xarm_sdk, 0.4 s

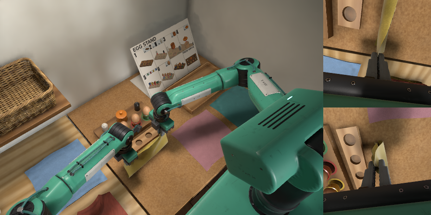R 527 -162 111, 0 0 -100, -100 0 0, 8. L 523 42 108, -1 1 -100, -100 0 1, 2. Base. Camera 90 266 1070, 44 -43 -79, -69 -72 1
right.set_servo_cartesian([527.2, -162.3, 110.7, 180.0, 0.0, -89.9])
right.set_gripper_position(65)
left.set_servo_cartesian([523.1, 42.0, 107.6, 179.2, 0.4, -90.0])
left.set_gripper_position(16)
base.move(0.0, 0.0, 0.0)

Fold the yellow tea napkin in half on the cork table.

right.set_servo_cartesian([537.6, -162.8, 135.1, 180.0, -0.1, -89.9])
right.set_gripper_position(41)
left.set_servo_cartesian([533.3, 41.9, 132.0, 179.3, 0.4, -90.0])
left.set_gripper_position(9)
